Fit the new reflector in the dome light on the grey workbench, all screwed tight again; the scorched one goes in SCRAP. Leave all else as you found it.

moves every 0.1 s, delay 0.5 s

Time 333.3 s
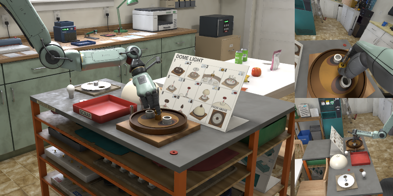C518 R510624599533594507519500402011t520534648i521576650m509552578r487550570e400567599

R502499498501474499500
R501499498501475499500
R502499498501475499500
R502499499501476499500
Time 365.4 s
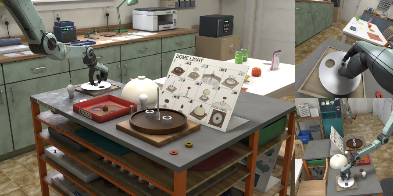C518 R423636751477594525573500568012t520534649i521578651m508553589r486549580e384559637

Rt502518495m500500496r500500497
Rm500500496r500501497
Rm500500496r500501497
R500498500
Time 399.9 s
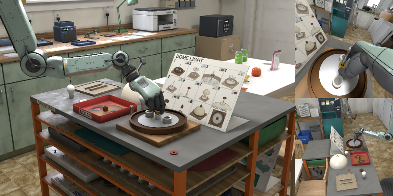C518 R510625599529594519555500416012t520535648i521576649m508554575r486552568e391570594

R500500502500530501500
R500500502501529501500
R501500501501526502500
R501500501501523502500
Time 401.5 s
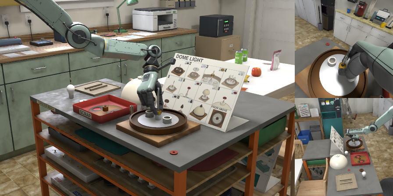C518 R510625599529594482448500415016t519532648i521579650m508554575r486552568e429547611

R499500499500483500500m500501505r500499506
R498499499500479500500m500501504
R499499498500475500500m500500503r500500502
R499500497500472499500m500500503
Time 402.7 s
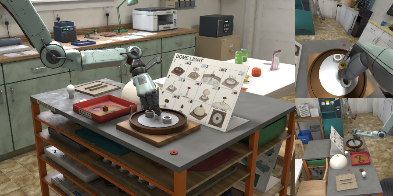C518 R510625599533594506518500402022t519528648i520585650m508553588r486549580e398568598

R502500499501475499500
R502501499501476500500
R502500499500476500500
R502500499500477500500
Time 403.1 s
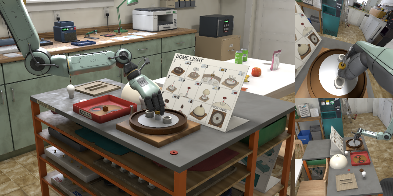C518 R510625598526594521564500423022t519528648i520585650m508552589r486549580e388571592

R502500499501477500500
R503500499501477500500
R502500499501476500500
R502500500501475500500
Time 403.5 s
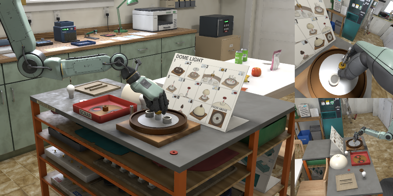C518 R511625598517594529586500448022t519528648i520585650m508552589r486549580e387572588

R502500500501473500500
R503500500500472500500
R503500500500471501500
R503500501501470501500
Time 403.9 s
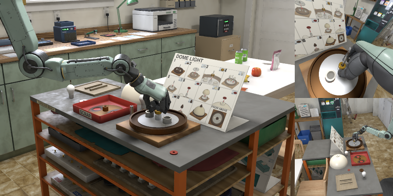C518 R511625598504594533599500487022t519528648i520585650m508552589r486549580e392570585

R502499501501470501500
R502499501500472500500t501502500i500499500
R502499501500475500500t500505500i500495500
R501500502500477501500t500508500i500492500
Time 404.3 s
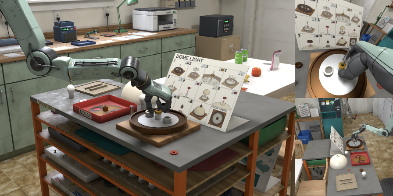C518 R511625598490594532595500530022t519528648i520585650m508552589r486549580e405565581

R500499501500483501500t500510500i501490500
R500499500500492500500t500502500i500498500r500500499
R500499500500498500500t501506498i501496498m500500497r500500497
Rt501511496i502491496m500499496r500500496
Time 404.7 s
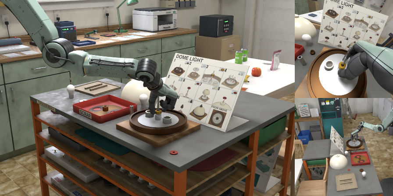C518 R512625599478594525574500567020t519529648i520584650m508552589r486549580e423554576

R500500500500504500500i502490497
R500500500500513500500t501512497i502488497m500500496r500500497
R499499499500520500500m500500496r500500497
R498499499500524500500m500500496r500500497
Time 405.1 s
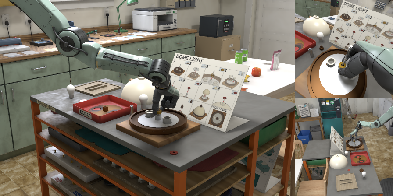C518 R512625599474594521562500578013t520533649i520579650m508552589r486549579e431548575

R498499499500527500500m500500496r500501497
R498500499500529500500m500500496r500501497
R498500499500529499500
R498499499500529499500t504513497i501489497m500501497r500501497
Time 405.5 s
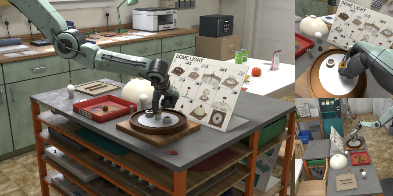C518 R512625599477594526575500566011t519534648i521577649m508552583r487549574e422555576

R498500500500529500500
R498500500500528500500
R499500500500526500500m500502498r500501498
R499500500500524500500
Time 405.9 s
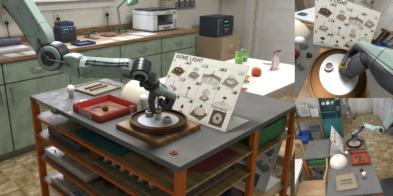C518 R511625598488594532594500534011t518534648i522577649m508552579r486550571e405565581

R498499500499524500500
R499500501499524500500
R499500501500524500500
R498499501500524500500
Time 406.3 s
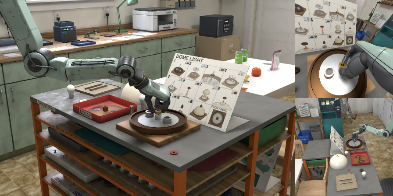C518 R511625598505594534599500486012t519534648i521577649m508553577r486551568e392570585

R499500501499524500500
R499500501499525500500
R499500501500526500500
R499500501500527500500
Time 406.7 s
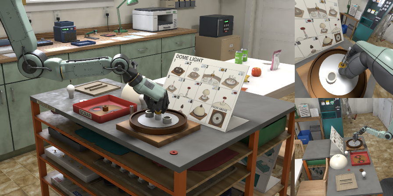C518 R511625598515594531589500455012t519534648i521577649m508555575r486551567e387572589

R499500501500529501500
R500500502500530501500
R500500502500530501500
R500500502500530501500
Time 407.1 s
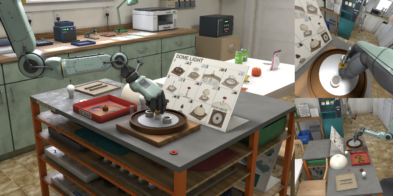C518 R511625599527594521562500422012t519534648i521577649m508555575r486551567e388571592

R500500502500530501500t505513497i501490497
R500500502500530502500
R500500502500530502500
R501500502500527502500
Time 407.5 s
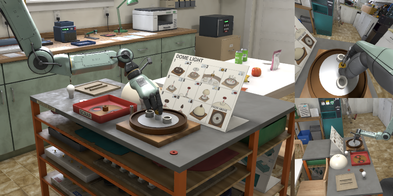C518 R510625599535594508522500402012t518534648i521577649m508554575r486551567e398568598

R501500501501523502500
R500500500501521501500t503509498i501492498
R500500500500514501500t501503499i500497499
R500500499500506502500t500499500i500501500
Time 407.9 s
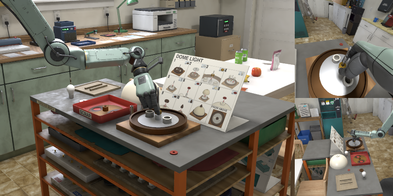C518 R510625599535593493482500402012t519534648i521577649m508554575r486551567e414559606

R499499499
Rt500499500
Rt500499500i500501500
R499501500t500497500i499503500
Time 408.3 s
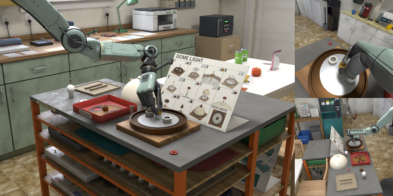C518 R511625599531593482450500413012t519535648i521577649m508554575r486551567e428548611

Rt500496500
Ri500502500
R500500500501499500500i500502500m500499505r500499504
R499500500501491500500t501499500i500502500m500498508r500499506
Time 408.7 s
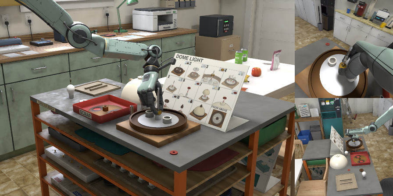C518 R510625599529594481448500415015t519532648i521579649m508554575r486551567e429547611

R499500499500483500500i500503500m500498510r500499506
R498500498500479500500m499499509r500499507
R499499498500476499500r500499506
R499500498500473499500r500499505
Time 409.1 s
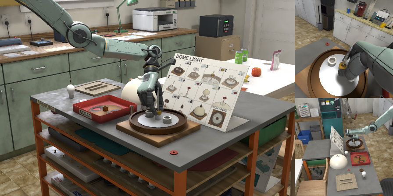C518 R510625599529594482448500415020t518529648i520581649m508554575r486551567e429547611

R500500498500471499500m500501502r500499503
R500501497500470499500
R500500497500470499500
R501500498500470499500m500500501
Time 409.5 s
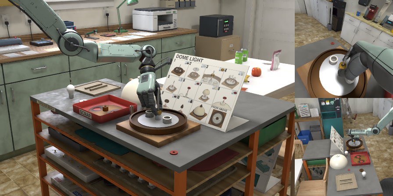C518 R510625599532594491472500404021t519528648i520585649m508552587r487550575e415559606

R501500498500470499500
R501500498500471499500
R502500498500472499500
R502500498501473499500
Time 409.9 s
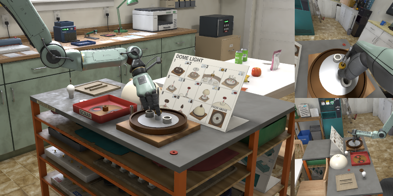C518 R510625599533594508522500403022t519528648i520585649m508553589r487548579e398567598

R502500498501475499500
R502501499501476499500
R502500499501476500500
R502500499500477500500
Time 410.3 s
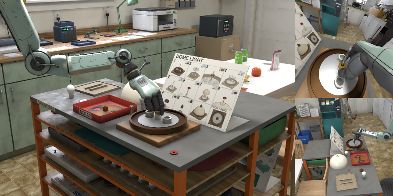C518 R510625599526594521563500422022t519528648i520585649m508552590r487548579e389571592

R503500499500477500500
R502500499501477500500
R502500500501476500500
R502500500501475500500
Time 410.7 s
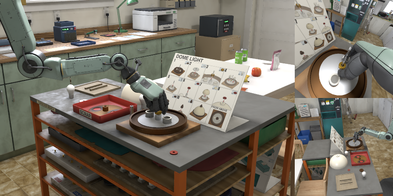C518 R511625599518594529585500448022t519528648i520585649m508552590r487548579e387572589

R503499500501473500500
R503500500501472500500
R503500500500471500500
R502500501500471501500
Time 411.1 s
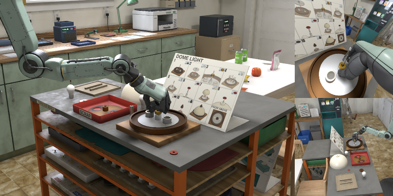C518 R511625598505594533599500486022t519528648i520585649m508552590r487548579e392570585

R502499501500470501500
R502499501501471500500t500501500i499500500
R502499501501474501500t500504501i500497501
R502500501500477501500t500508501i500493501
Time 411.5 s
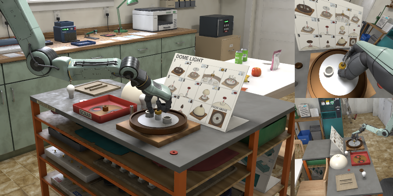C518 R511625599493594533597500523022t519528648i520585649m508552590r487548579e405565581

R501499501500482500500t500510500i501490500
R500499501500491500500t500505500i500494500
Rt500499499i501494500
Rt500506498i500496499m500500499
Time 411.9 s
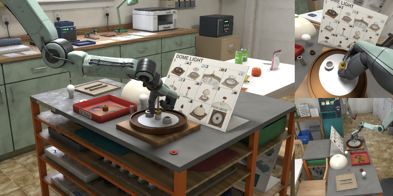C518 R512625599478594526574499567021t519529648i520585650m508552590r487548579e423554576

R500500500499504500500t501512497i502491497m500500497r500500497
R500500499499512500500t501518496i502487496m500500496r500500496
R499499499500519500500m500500496
R498499499501523500500m500500496r500500497
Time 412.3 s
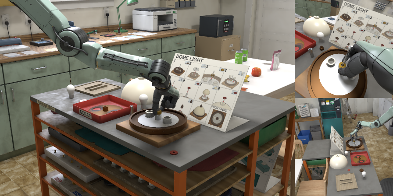C518 R512625599474594522562499578013t520533649i520578650m508552590r487548579e431547575

R498500499500527500500t502515496m500500496r500500497
R499500499500529500500i502487496m500500496r500500497
R498500499500529499500m500500496r500501497
R498500500500529499500t503515496m500500496r500501497
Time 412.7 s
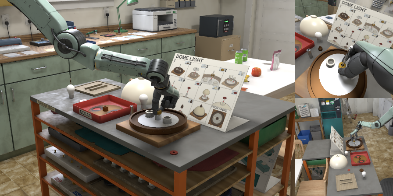C518 R512625599476594524571500570011t519534649i521576650m508553587r487548576e423554576

R498500500500529500500
R498500500500528500500i501487496m500500497r500501497
R499500500500526500500
R499500500500525500500t503515496m500501498r500501498
